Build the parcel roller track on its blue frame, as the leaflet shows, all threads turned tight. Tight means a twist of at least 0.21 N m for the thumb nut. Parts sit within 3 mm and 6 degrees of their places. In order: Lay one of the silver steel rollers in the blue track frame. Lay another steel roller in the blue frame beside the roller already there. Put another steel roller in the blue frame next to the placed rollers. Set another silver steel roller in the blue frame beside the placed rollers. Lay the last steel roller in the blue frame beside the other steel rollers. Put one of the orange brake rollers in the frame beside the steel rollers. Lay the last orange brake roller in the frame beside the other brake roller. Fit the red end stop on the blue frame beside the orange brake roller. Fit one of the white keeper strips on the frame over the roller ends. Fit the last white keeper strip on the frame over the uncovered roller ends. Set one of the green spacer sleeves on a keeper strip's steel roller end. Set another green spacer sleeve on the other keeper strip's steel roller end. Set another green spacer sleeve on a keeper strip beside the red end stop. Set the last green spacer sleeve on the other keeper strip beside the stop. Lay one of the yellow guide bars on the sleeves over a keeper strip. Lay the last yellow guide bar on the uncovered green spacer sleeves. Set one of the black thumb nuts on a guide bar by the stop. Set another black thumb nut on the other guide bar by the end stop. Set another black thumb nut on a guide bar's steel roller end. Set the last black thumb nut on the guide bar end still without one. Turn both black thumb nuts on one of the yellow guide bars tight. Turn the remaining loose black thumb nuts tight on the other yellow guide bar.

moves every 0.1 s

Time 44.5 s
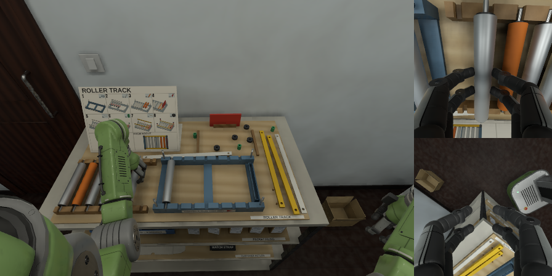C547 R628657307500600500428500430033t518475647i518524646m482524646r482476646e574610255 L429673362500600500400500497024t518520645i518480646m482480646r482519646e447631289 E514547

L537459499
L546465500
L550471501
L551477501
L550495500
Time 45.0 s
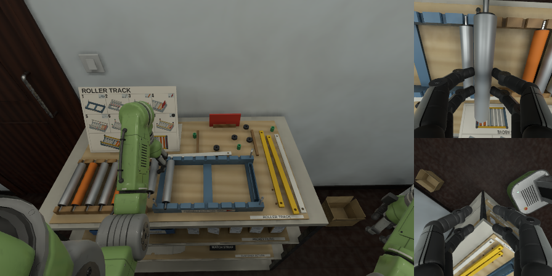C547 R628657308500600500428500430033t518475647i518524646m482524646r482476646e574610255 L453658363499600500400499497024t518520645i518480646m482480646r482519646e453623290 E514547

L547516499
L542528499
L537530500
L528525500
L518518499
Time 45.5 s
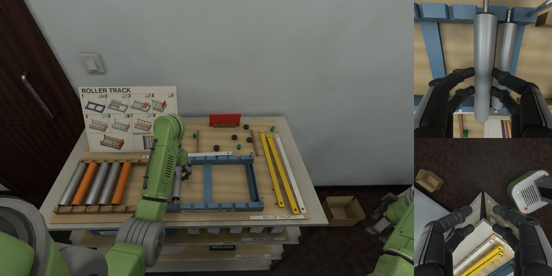C547 R628657307500600500428500430033t518475647i518524646m482524646r482476646e573610255 L472672363499600500400499497024t518520645i518480646m482480646r482519646e460632290 E514547

L509509499
hold
hold
hold
L498504500501500500500
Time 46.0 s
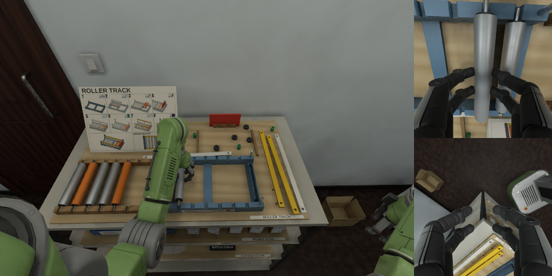C547 R628657307500600500428500430033t518475647i518524646m482524646r482476646e574610255 L474674363500600500400500497024t518520645i518480646m482480646r482519646e461634290 E514547

L497509501502500500500
L497510501
L499508499
L499507499
L499506499
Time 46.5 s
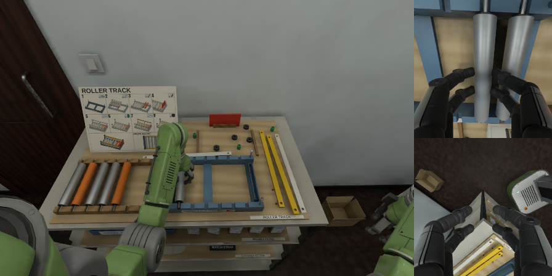C547 R628657307500600500428500430033t518475647i518524646m482524646r482476646e574610255 L473679363500600502400500497024t518520645i518480646m482480646r482519646e460637289 E514547

L499503499
hold
hold
L499501499
hold
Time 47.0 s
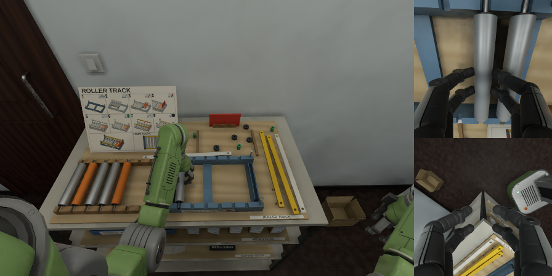C547 R628657307500600500428500430033t518475647i518524646m482524646r482476646e573610255 L473679363499600502400499497024t518520645i518480646m482480646r482519646e460637289 E514547

hold
hold
hold
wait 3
L499499499500500500500
hold
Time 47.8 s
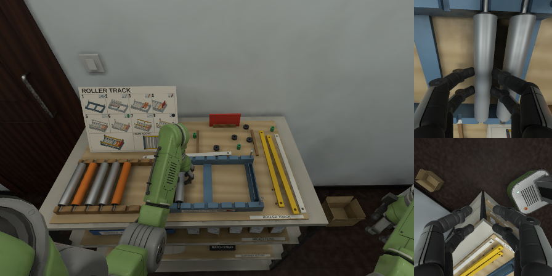C547 R628657307500600500428500430033t518475647i518524646m482524646r482476646e573610255 L473679363499600502400499498024t518520645i518480646m482480646r482519646e460637289 E514547

hold
hold
hold
hold
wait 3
L499499499500500500500t500484494i500526489m500525490r500475490
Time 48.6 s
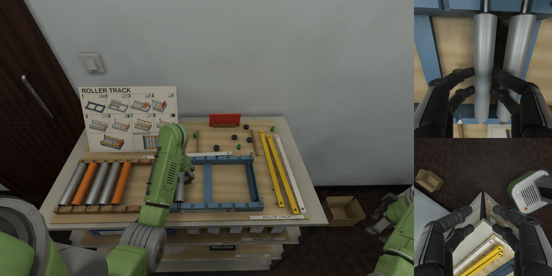C547 R628657307500600500428500430033t518475647i518524646m482524646r482476646e573610255 L473679363499600502400499497024t518520645i518480646m482480646r482519646e460637289 E514547

Lt500499500i500501500m500501500r500499500
Lt500501500i500499500m500499500r500501500
Lt500501500i500499500m500499500r500501500
Lt500501499i500499499m500499499r500501499
hold
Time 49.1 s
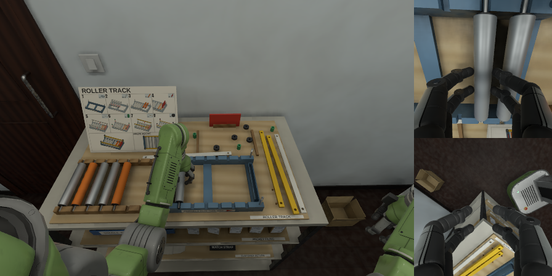C547 R628657307500600500428500430033t518475647i518524646m482524646r482476646e573610255 L473679363499600502400499498029t518522646i518477647m482477646r482522646e460637289 E514547

L497493499500500499500
L494481499
L481477499500500499500
L463484498t500501501i500499501m500499501r500502501
L450493498t500502501
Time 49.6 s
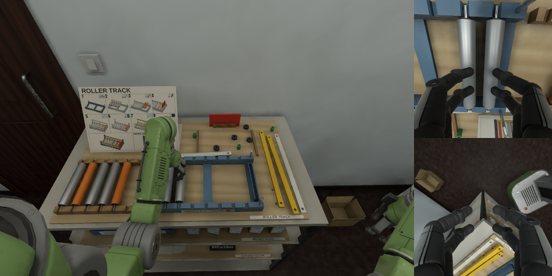C547 R628657307500600500428500430033t518475647i518524646m482524646r482476646e573610255 L463672363500600502400500497031t518523646i518476646m482476646r482523646e458634289 E514547

L446500497t500502501i500499501m500499501r500503501
L444503498i500499500
L444504498499500500500
L445503498
L446503497
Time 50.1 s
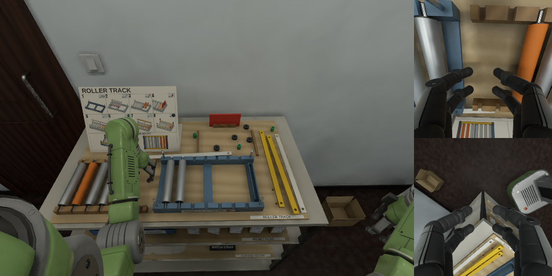C547 R628657307500600500428500430033t518475647i518524646m482524646r482476646e574610255 L434673362501600500400501498033t518524646i518475647m482475647r482525647e449633289 E514547

L446503497
L445503497
L447502498
L451503498
L459502498499500501500
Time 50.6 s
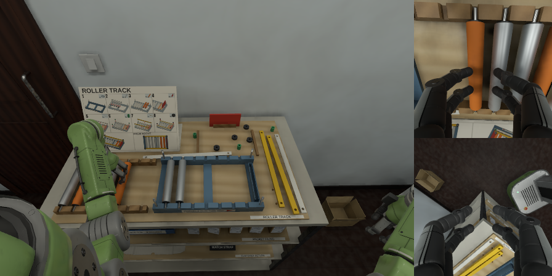C547 R628657307500600500428500430033t518475647i518524646m482524646r482476646e574610255 L407675361501600500400501498033t518525646i518475647m482475647r482525647e439631293 E514547

L470501498
L483500498
hold
L499499499
hold
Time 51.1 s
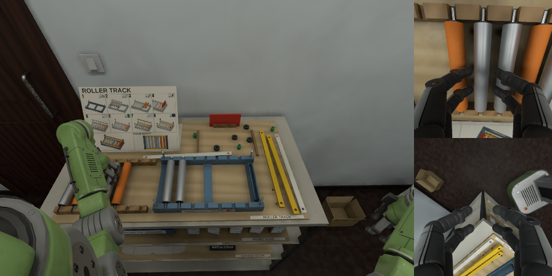C547 R628657307500600500428500430033t518475647i518524646m482524646r482476646e574610255 L400676361501600499400501498033t518525646i518475647m482475647r482525647e435630295 E514547

hold
hold
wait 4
L503506501501500500500
L504513502
L503516501
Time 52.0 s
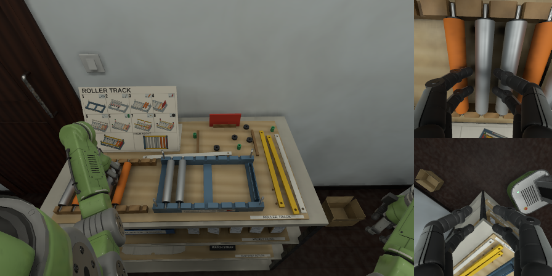C547 R628657308500600500428500430033t518475647i518524646m482524646r482476646e574610255 L401679362501600500400501498033t518525646i518475647m482475647r482525647e435631295 E514547

L501514500
L500509499
Lm500499500
Lm500497500
Li500497501
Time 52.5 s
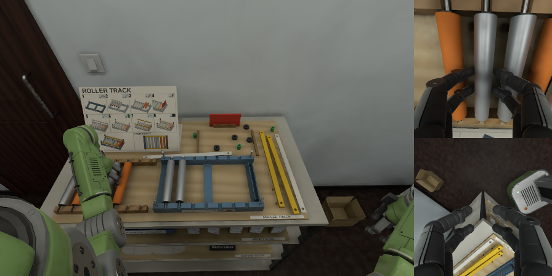C547 R628657308500600500428500430033t518475647i518524646m482524646r482476646e574610255 L401682362501600501400501498031t518525646i518477646m482477646r482524646e436633295 E514547

Li500496501
Lm500496501r500502500
L501502498i500495501
Lt500498500i500500501m500500501r500499500
Lt500496501i500503501m500503501r500497501
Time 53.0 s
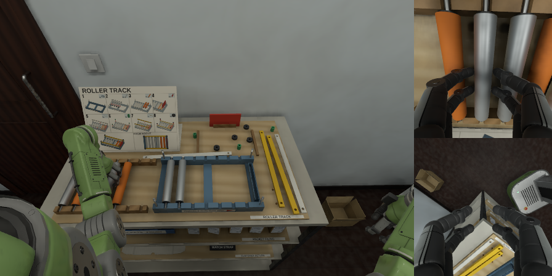C547 R628657308500600500428500430033t518475647i518524646m482524646r482476646e574610255 L401682362501600501400501498031t518524646i518477646m482477646r482523646e436633294 E514547

L501503498t500496500i500504500m500504500
L501503498t500501500i500499500m500501500r500501500
L501504498t500488495i500517493m500518493r500482493
Lt500475489i500534483m500534483r500465483
Lt500465481i500544472m500544472r500454471
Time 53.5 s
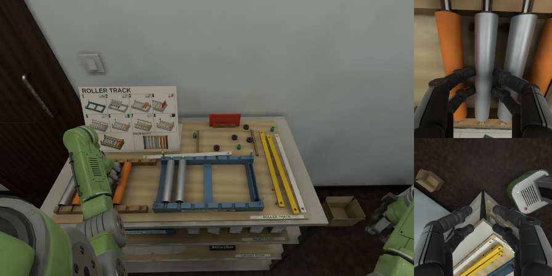C547 R628657308500600500428500430033t518475647i518524646m482524646r482476646e574610255 L401682362500600501400500498024t518521646i518481645m482481646r482521646e435633294 E514547

Lt500467482i500543473m500543473r500455472
hold
L501501498t500468483r500457473
L501491498
L503479499
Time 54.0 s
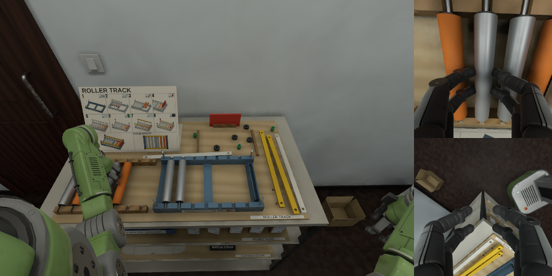C547 R628657308500600500428500430033t518475647i518524646m482524646r482476646e574610255 L402680362501600500400501498023t518520645i518481645m482481645r482520645e436632294 E514547

L514467500
L528463499
L541468499
L550476500
L553482500
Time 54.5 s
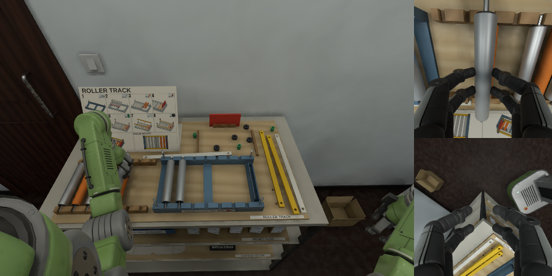C547 R628657308500600500428500430033t518475647i518524646m482524646r482476646e574610255 L420666362500600501400500498023t518520645i518481645m482481645r482520645e442629293 E514547

L554483500
L553483500
L553483500
L554484500
L554488500
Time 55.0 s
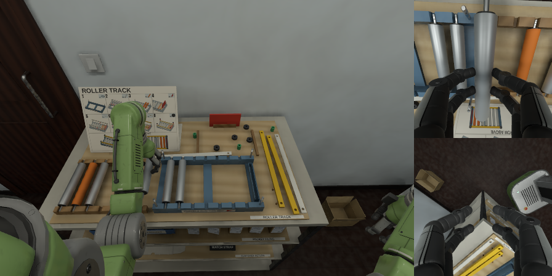C547 R628657307500600500428500430033t518475647i518524646m482524646r482476646e574610255 L448658363500600500400500498023t518520645i518481645m482481645r482520645e452624291 E514547

L553499500
L551511500
L550519500
L548522500
L546522500
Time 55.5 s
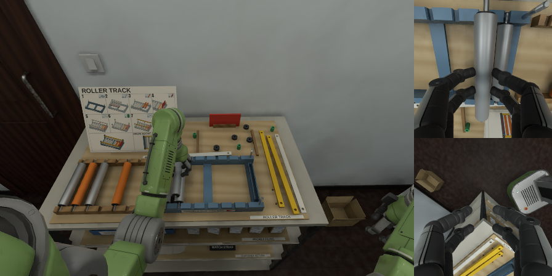C547 R628657307500600500428500430033t518475647i518524646m482524646r482476646e574610255 L474666363500600500400500498023t518520645i518481645m482481645r482520645e460629292 E514547

L541520500
L530516499
L519513499
R499499499 L508507499
hold
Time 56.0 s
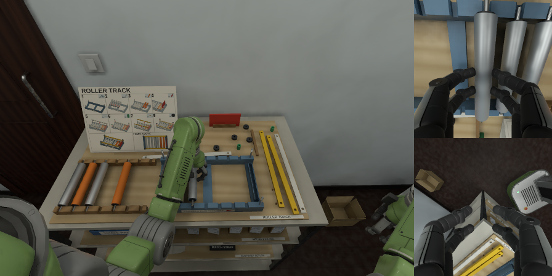C547 R628657307500600500428500430033t518475647i518524646m482524646r482476646e573610255 L486674363500600500400500498023t518520645i518481645m482481645r482520645e465635293 E514547

hold
hold
hold
hold
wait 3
L500503500501500500500
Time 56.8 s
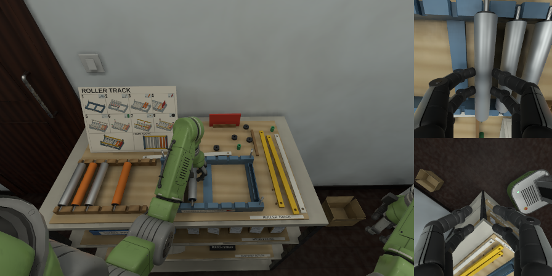C547 R628657307500600500428500430033t518475647i518524646m482524646r482476646e573610255 L486673363500600500400500498023t518520645i518481645m482481645r482520645e465635293 E514547

L501507501
L501509500
L501507500
L500507499
L499506498
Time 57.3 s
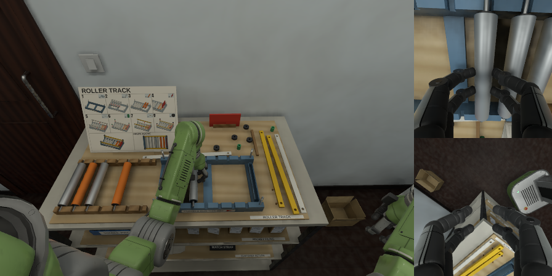C547 R628657307500600500428500430033t518475647i518524646m482524646r482476646e573610255 L487678364500600501400500498023t518520645i518481645m482481645r482520645e465637292 E514547

L499505498
L500503498500499500500
hold
hold
L500499499
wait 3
Lt500473487i500538479m500538479r500461478
Lt500488496i500517494m500518494r500482494
Lt500501500i500500501m500500501r500500501
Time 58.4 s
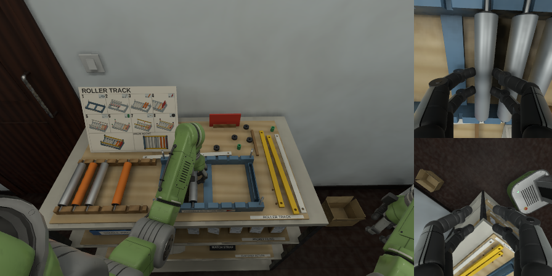C547 R628657308500600500428500430033t518475647i518524646m482524646r482476646e574610255 L487679364500600501400500497023t518521645i518481645m482481646r482520646e465638292 E514547

Lt500501500i500499500m500499500r500501500
Lt500501499i500499499m500499499r500501499
Li500499499
L499499499
L496489499t500499500
L492477499
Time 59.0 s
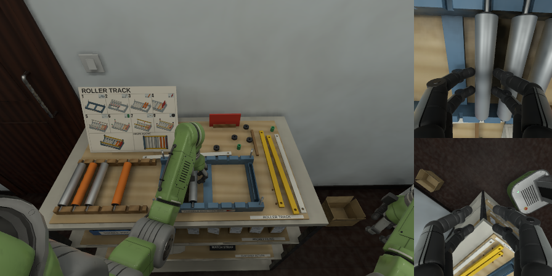C547 R628657307500600500428500430033t518475647i518524646m482524646r482476646e574610255 L486678364500600501400500497028t518523645i518479645m482479645r482523646e465637292 E514547

L476477498i500498500m500498500r500501500
L458486498t500501501i500497501m500497501r500501501
L447495498i500497501m500497501r500502501
L443499498t500502501
L443502498
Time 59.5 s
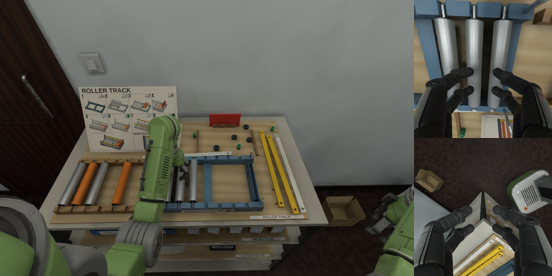C547 R628657308500600500428500430033t518475647i518524646m482524646r482476646e574610255 L465671363501600502400501497032t518524646i518476646m482476646r482524646e458635290 E514547

L444503498m500499500
L445502498500501501500i500499500r500501500
L445502497
L445502497
L445502497
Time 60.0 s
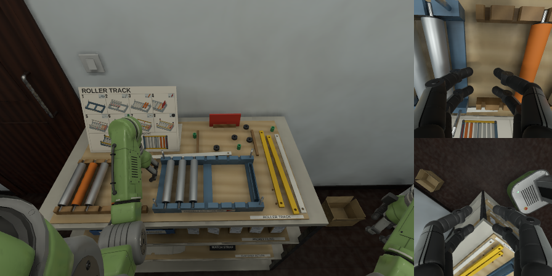C547 R628657308500600500428500430033t518475647i518524646m482524646r482476646e574610255 L436673362501600501400501498033t518525646i518475646m482475646r482525646e449635290 E514547

L444502498
L444502498499500501500
L445502497
L446502497
L448502497
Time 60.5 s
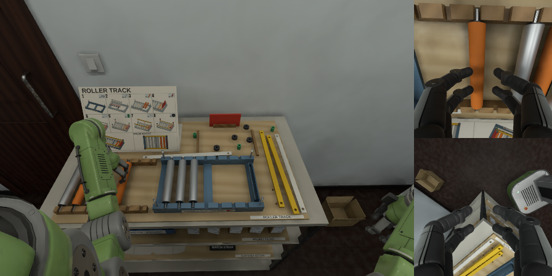C547 R628657308500600500428500430033t518475647i518524646m482524646r482476646e574610255 L407674361501600500400501498034t518525646i518475646m482475646r482525646e438632294 E514547

L452501498
L462501498
L474501498
L486501498
hold
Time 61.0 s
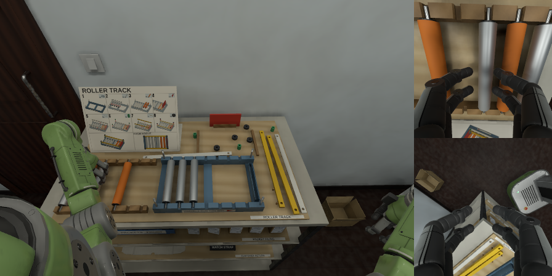C547 R628657308500600500428500430033t518475647i518524646m482524646r482476646e574610255 L390676361500600500400500498034t518525646i518475646m482475646r482525646e430629297 E514547

hold
hold
hold
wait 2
L501499499
hold
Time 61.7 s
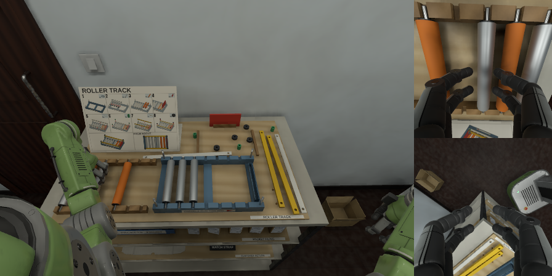C547 R628657308500600500428500430033t518475647i518524646m482524646r482476646e574610255 L390675361500600500400500498034t518525646i518475646m482475646r482525646e430629297 E514547

hold
hold
L499505500500499500500
L498510502
L498512502
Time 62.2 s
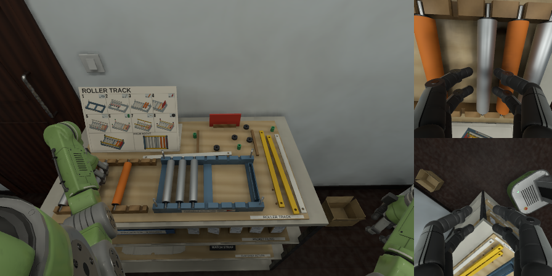C547 R628657308500600500428500430033t518475647i518524646m482524646r482476646e574610255 L389678362500600500400500497034t518525646i518475646m482475646r482525646e429630297 E514547

L499511500
L500511498
L500508498
L500504499
L500502499
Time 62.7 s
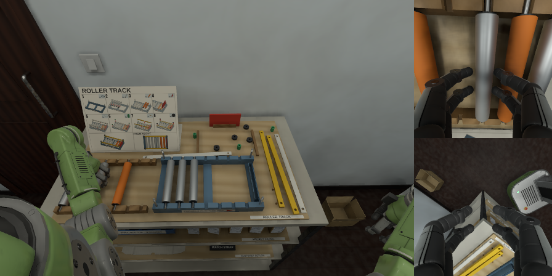C547 R628657308500600500428500430033t518475647i518524646m482524646r482476646e574610255 L389682362500600500400500497034t518525646i518475646m482475646r482524646e429631297 E514547

hold
Lr500502501
hold
hold
hold
Lr500503501
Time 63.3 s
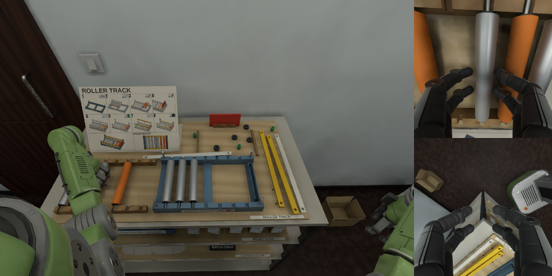C547 R628657308500600500428500430033t518475647i518524646m482524646r482476646e574610255 L389682362499600501400499497034t518525646i518475646m482475646r482524647e429631297 E514547

hold
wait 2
Lr500503500
Lt500498500i500502500m500502500r500501500
Lt500495500i500504500m500504500
L500502498r500501500
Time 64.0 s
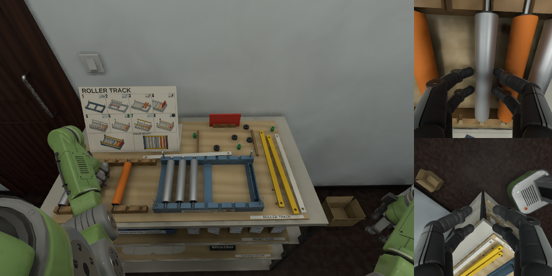C547 R628657308500600500428500430033t518475647i518524646m482524646r482476646e574610255 L389682362499600501400499497031t518524647i518477646m482477646r482523646e430631297 E514547

Lt500501500i500504500m500504500r500501500
L500503499i500504500m500499500r500501500
Lt500494498i500506498m500506498r500494498
Lt500480493i500524490m500525490r500476491
Lt500468486i500539478m500540478r500460479
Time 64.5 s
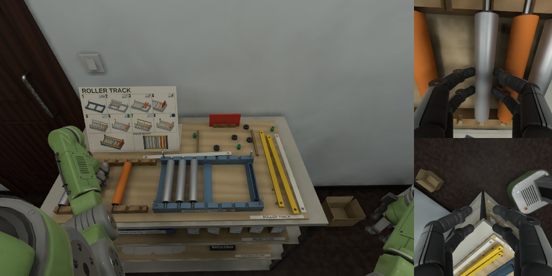C547 R628657308500600500428500430033t518475647i518524646m482524646r482476646e574610255 L389683362499600501400499497026t518522646i518480646m482480646r482522646e429631297 E514547

Lt500465482i500544472m500545472r500455473
L500502498i500544472
Lt500467482
L501501498r500457474
L501490498
L502477499
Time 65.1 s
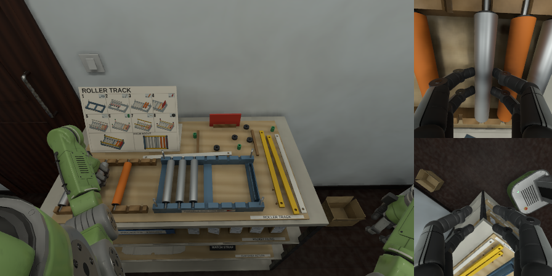C547 R628657308500600500428500430033t518475647i518524646m482524646r482476646e574610255 L389681362499600500400499497024t518520646i518481646m482480646r482520645e430631297 E514547

L513466500
L528463499
L543470499
L552479500
L556485501
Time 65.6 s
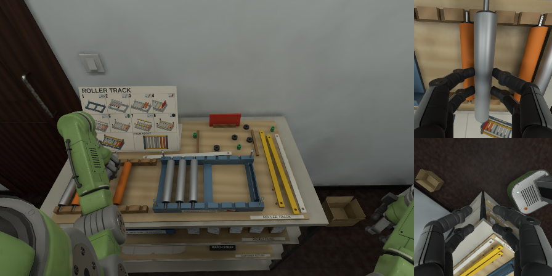C547 R628657308500600500428500430033t518475647i518524646m482524646r482476646e574610255 L404667362499600501400499497024t518520646i518481646m482480646r482520645e436629295 E514547

L555486501
L555486500
L555486500
L556486500
L556486500
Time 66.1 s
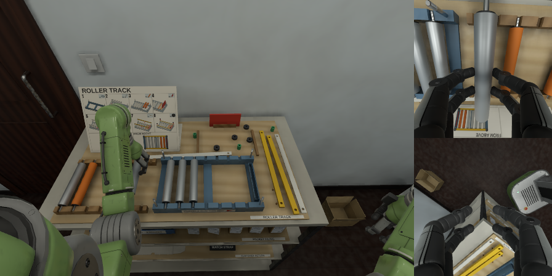C547 R628657307500600500428500430033t518475647i518524646m482524646r482476646e574610255 L436660363499600500400499497024t518520646i518481646m482480646r482520645e448627292 E514547

L555486500
L555488500
L554496500
L554505500
L553512500
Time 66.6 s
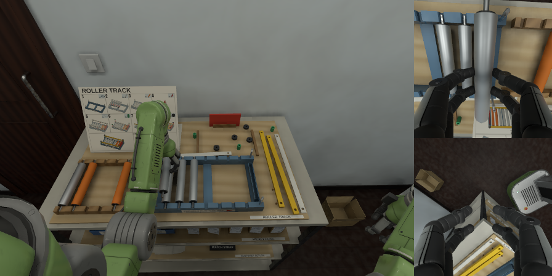C547 R628657308500600500428500430033t518475647i518524646m482524646r482476646e574610255 L462658363499600500400499497024t518520646i518481646m482480646r482520645e457624291 E514547

L552515500
L552516500
L552516500
L549515500
L544515500
